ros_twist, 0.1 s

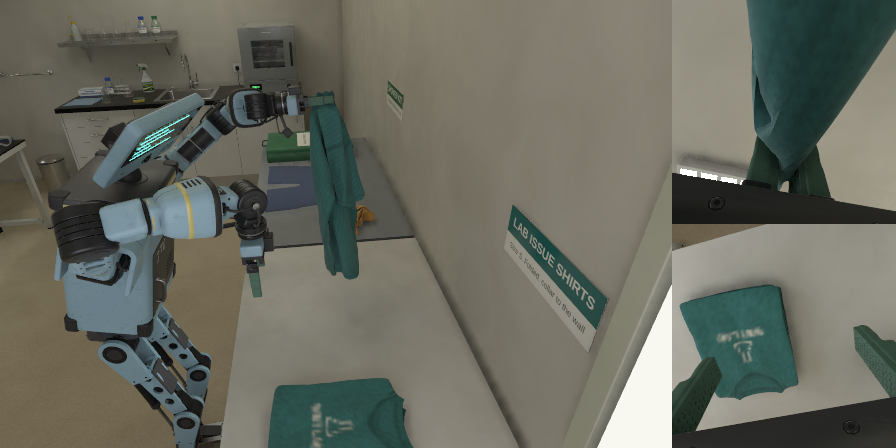R 425 -346 427, 0 0 -100, 0 100 0, 110. L 638 62 739, 100 -1 5, 1 100 -2, 9. Base. Camera 554 -1188 1042, 6 86 -50, 100 -9 -3

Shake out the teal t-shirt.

right_twist: {linear: {x: 0.000, y: 0.000, z: 0.000}, angular: {x: 0.00, y: 0.00, z: 0.00}}
right_gripper: {position: 0.110}
left_twist: {linear: {x: 0.087, y: -0.004, z: 0.179}, angular: {x: 0.00, y: 0.00, z: 0.00}}
left_gripper: {position: 0.004}
cmd_vel: {linear: {x: 0.000, y: 0.000}, angular: {z: 0.00}}
